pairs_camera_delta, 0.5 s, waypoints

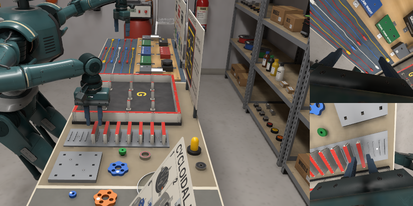R -209 64 1044, -2 89 45, -100 -1 -3, 29. L -187 -406 1724, -3 89 45, 59 38 -71, 110. Base. Camera 1448, 3 -89 -45

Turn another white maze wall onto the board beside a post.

R: position x=-1 y=+29 z=+15 | L: position x=+0 y=+0 z=+0
